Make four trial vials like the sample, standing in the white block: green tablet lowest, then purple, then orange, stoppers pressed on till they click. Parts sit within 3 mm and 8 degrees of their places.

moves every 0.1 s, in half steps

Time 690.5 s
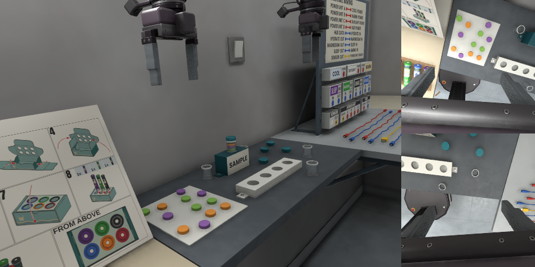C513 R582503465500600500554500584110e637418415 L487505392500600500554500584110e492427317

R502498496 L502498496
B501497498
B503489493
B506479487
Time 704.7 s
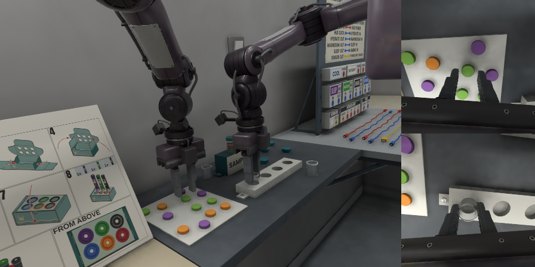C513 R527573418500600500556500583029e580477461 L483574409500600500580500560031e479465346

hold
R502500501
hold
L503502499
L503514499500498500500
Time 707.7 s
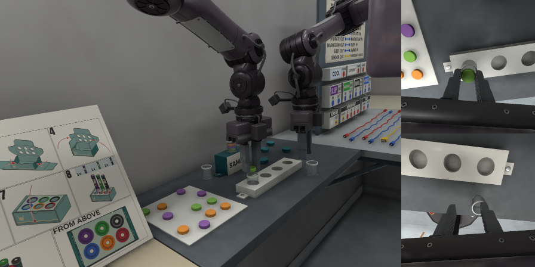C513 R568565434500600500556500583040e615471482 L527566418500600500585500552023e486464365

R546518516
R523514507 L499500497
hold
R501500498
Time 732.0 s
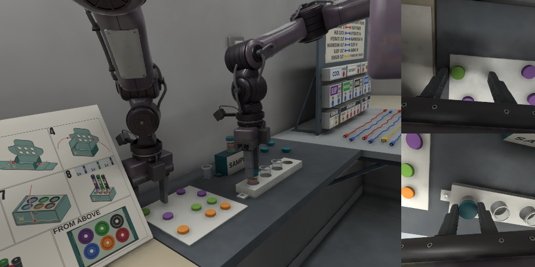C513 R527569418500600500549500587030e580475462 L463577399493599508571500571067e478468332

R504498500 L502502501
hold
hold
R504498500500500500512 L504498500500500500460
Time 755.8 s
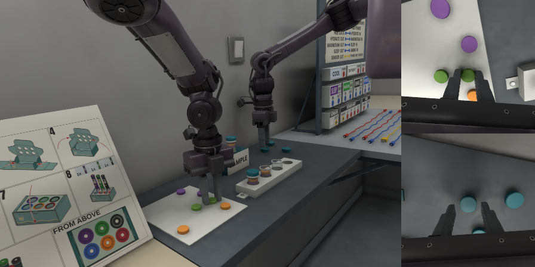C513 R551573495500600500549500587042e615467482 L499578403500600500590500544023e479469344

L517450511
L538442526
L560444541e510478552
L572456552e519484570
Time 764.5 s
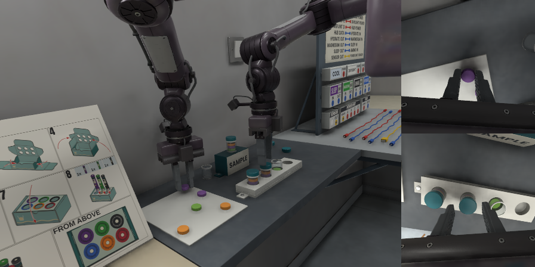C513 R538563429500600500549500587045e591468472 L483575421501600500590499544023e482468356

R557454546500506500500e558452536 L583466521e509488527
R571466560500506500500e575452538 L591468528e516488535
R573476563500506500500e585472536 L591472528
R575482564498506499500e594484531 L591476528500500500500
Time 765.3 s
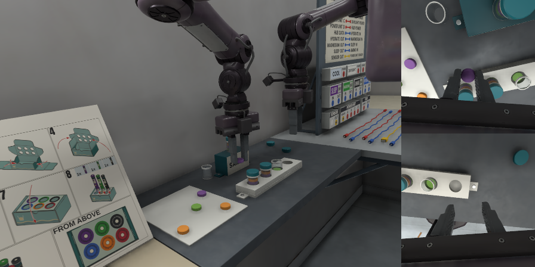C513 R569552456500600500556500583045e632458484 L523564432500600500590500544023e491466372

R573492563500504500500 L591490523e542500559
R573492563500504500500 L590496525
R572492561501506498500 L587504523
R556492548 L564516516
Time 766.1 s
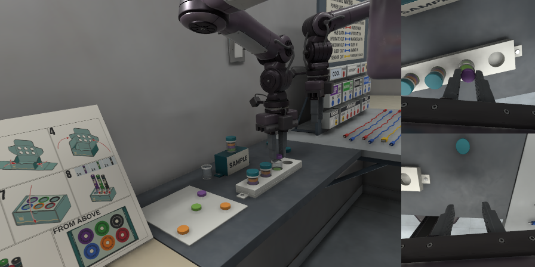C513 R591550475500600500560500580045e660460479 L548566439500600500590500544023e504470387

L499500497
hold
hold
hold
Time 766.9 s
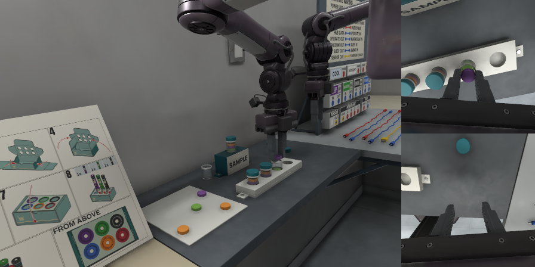C513 R591550475500600500560500580045e660460479 L548567439500600500590500544023e504470387

hold
L499504497
R499498497 L497510496
L499510497
L499504497500500500510
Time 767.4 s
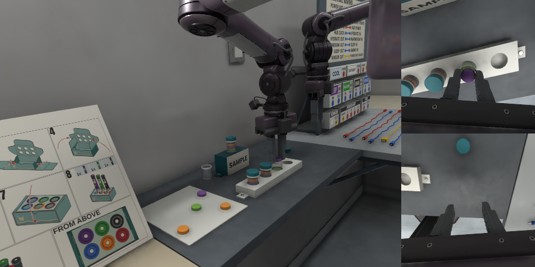C513 R591550475500600500560500580045e660460479 L548569439500600500590500544023e504471387

L499500497500500500508
hold
hold
hold
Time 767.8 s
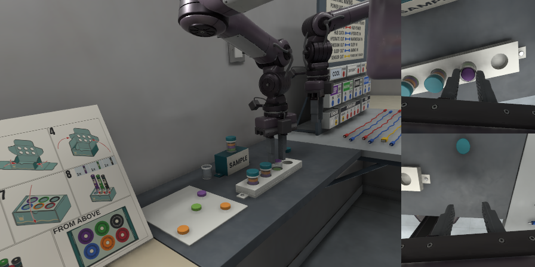C513 R591550475500600500560500580045e660460479 L548569439500600500590500544033e504471387

hold
R496498496502500501495 L500494496
R477494488501496503500 L493474487
R452490480501490503500 L480454477
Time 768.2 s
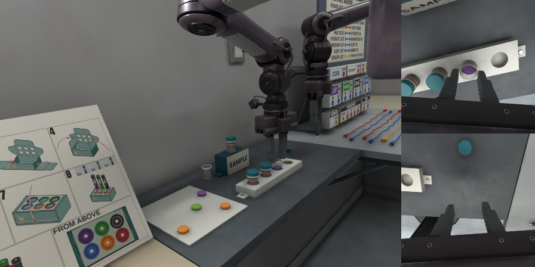C513 R588550474499600500559500581045e658459479 L547566438500600500590500544031e503470386

R428488473504486502500e423480520 L456454454e459468457
R413486468503484504500e411478518 L436466432e442468437
R408486465503482504500 L428482421500500500500
R411486464503482504500e406478505 L426494420
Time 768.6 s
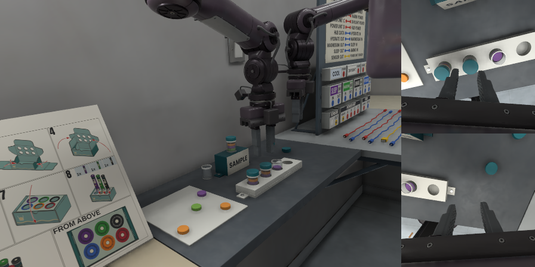C513 R570547468497600502548500588040e640455483 L534559425500600500590500544031e490464372

R411488467502482505500e406472496 L428502421
R411488469502482505500e411478491 L428508421
R411490469502482505500e412490488 L428514421
R409494468502482505500e415494482 L427516423
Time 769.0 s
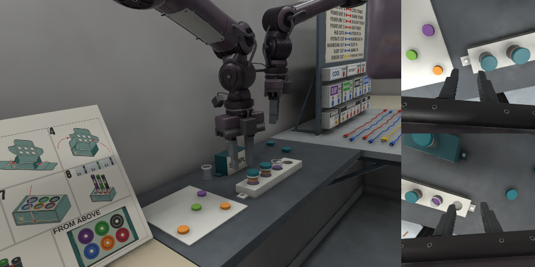C513 R550545462494600503536500593040e619451482 L517561408500600500590500544031e481463351

R409496468502482505500 L428516421
R411496467502482505500 L428518421
R411500467500482504500 L428522424e495500411
R411506469500482504500 L430524425e501500418
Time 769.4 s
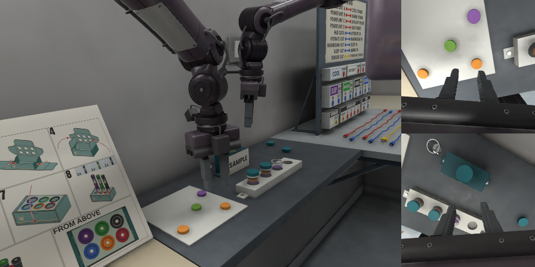C513 R531545456491600502524500597040e601451476 L503565393500600500590500544031e477463329

R412512470502482505500 L429526427e506504420
R416520471502482505500 L435530429e511504429
R419532473501482507500 L450530444
R425544476501482507500 L467524463
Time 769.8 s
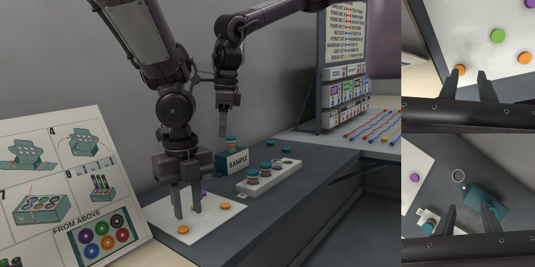C513 R509550448487599501508500600040e585455467 L486572377500600500590500544031e479465313

R440562481499484506500 L486514484
R455572487499484506500
R477566493502486505500
R495550497500490504500
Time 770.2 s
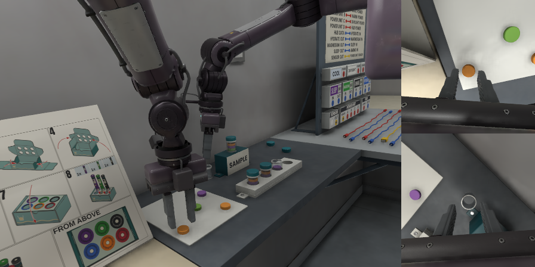C513 R497565445484599499496500600040e576465459 L484574375500600500590500544031e480465312

R503526499
R504506502 L503498499
R504498500502500501500
hold
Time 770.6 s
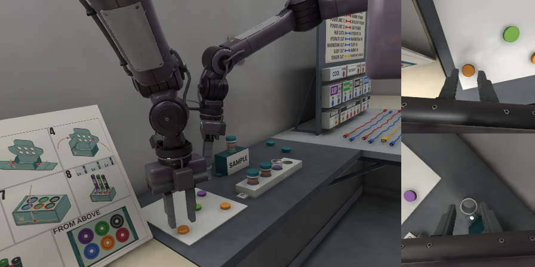C513 R497568445483598499494500600040e576467459 L484574375500600500590500544031e480465312

L503498499
L503498499
hold
R504498502 L504498502
R504498504
L504496502
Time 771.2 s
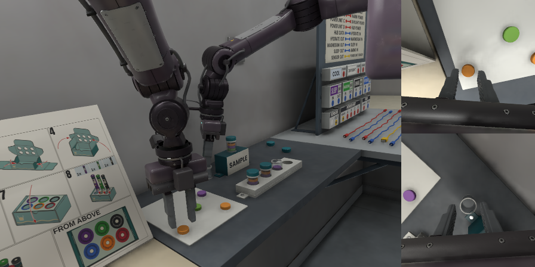C513 R497568445483598499494500600040e576467459 L484574375500600500590500544031e480465312

hold
hold
hold
R504522497
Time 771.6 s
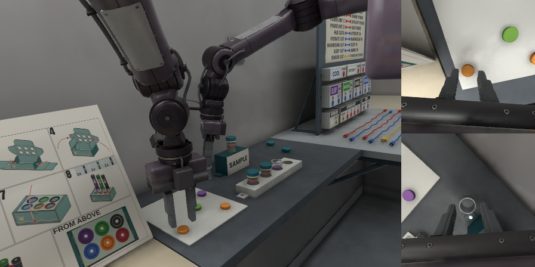C513 R497568445482598499494500600040e576467459 L484574375500600500590500544031e480465312

R504542497
R503534499
R502514501
R503504499
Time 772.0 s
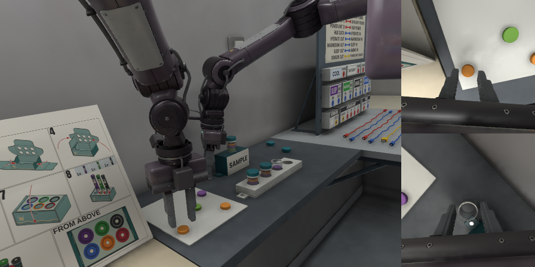C513 R497575445483598499494500600040e575471457 L484574375500600500590500544031e480465312

R504500500
hold
R502498501500500500485
hold
hold
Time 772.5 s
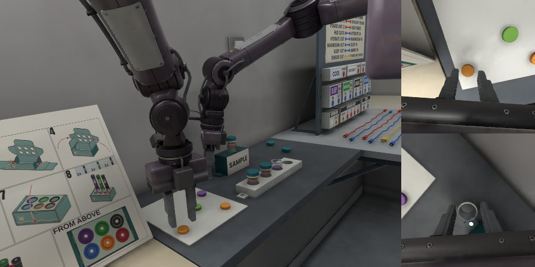C513 R497575445483598499494500600040e575471457 L484574375500600500590500544031e480465312

R505498498
hold
hold
R502492501
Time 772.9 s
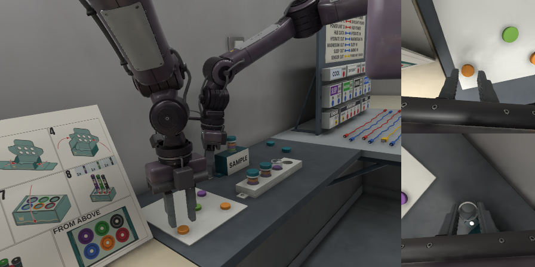C513 R498575445483598499494500600029e575471457 L484574375500600500590500544031e480465312

R502470501
R504444500
R516422499e513452520
R533414496e526442529
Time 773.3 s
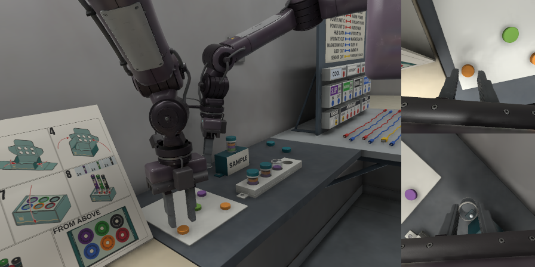C513 R498564445482598499494500600029e578464461 L484574375500600500590500544031e480465312

R564434496
R592464495
R605486496
R607496500
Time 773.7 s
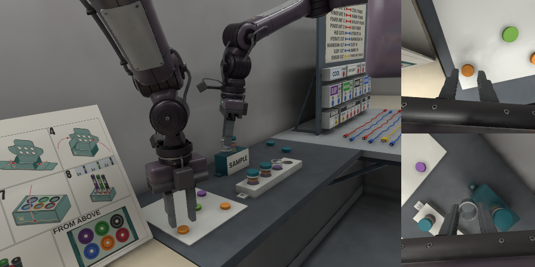C513 R516554444482598499494499600029e591457472 L484574375500600500590500544031e480465312

R606504504e572494540
R605512505e571494533
R605518510
R602522515
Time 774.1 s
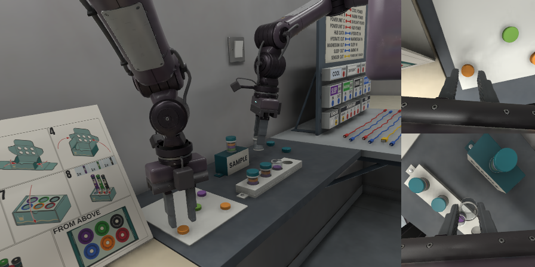C513 R539557445482598499494499600029e609456480 L484574375500600500590500544031e480465312

R599534521
R589542522
R561544517
R535542511e521518504
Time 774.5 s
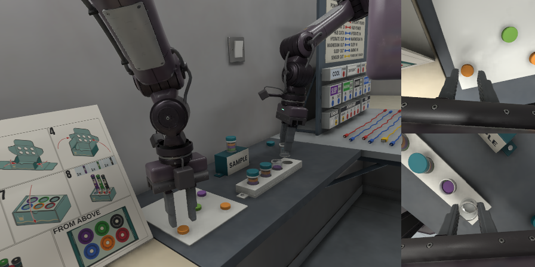C513 R557565449482598499494500600029e625461484 L484574375500600500590500544031e480465312

R514524507e502506501
hold
L501500498
hold
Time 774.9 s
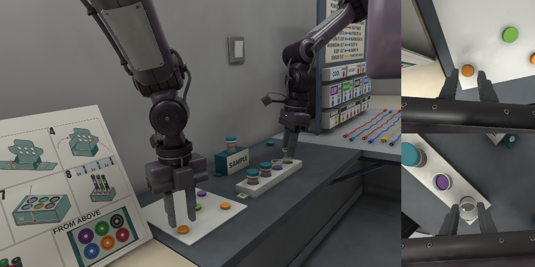C513 R559568450483598499494500600029e626462484 L484574375500600500590500544031e480465312

hold
hold
R501500498
R499500497
hold
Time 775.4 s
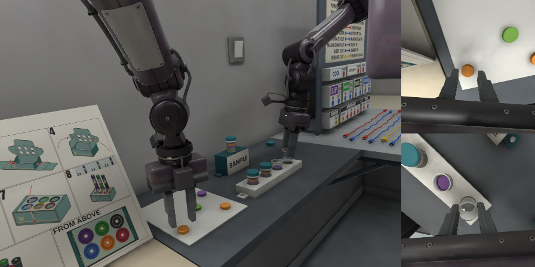C513 R559569450483598499494500600029e626462484 L484574375500600500590500544031e480465312

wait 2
R503500499
R500504500
R500508500
R501510498
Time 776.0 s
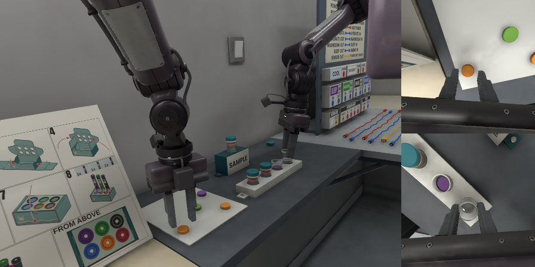C513 R558570450483598499493500600029e625463484 L484574375500600500590500544031e480465312

R503510499
R503512499
R503516499
R500512500
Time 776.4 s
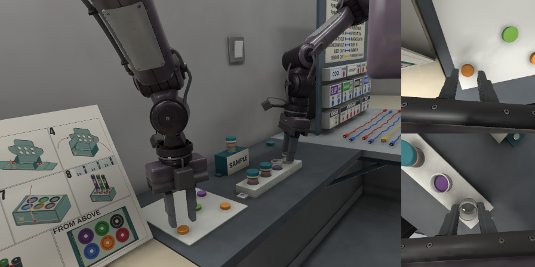C513 R559572450483598499494500600029e624464484 L484574375500600500590500544031e480465312

R500504500
R503500499
hold
hold
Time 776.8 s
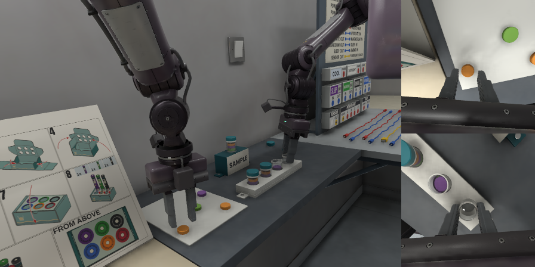C513 R558573450483598499494500600029e624465484 L484574375500600500590500544031e480465312

L503512499
L503524499
L503522499
L501510498
